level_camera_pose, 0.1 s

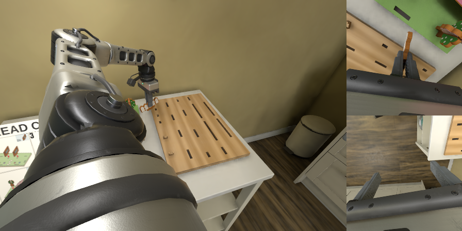R 305 172 113, 0 100 0, -44 0 90, 110. L -114 416 607, -2 100 -6, -60 4 80, 7. Base. Head 64 39. Camera 519, 0 63 78, 100 0 0
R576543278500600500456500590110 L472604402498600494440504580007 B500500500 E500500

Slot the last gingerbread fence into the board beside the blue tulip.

L470604400498600491428505569000
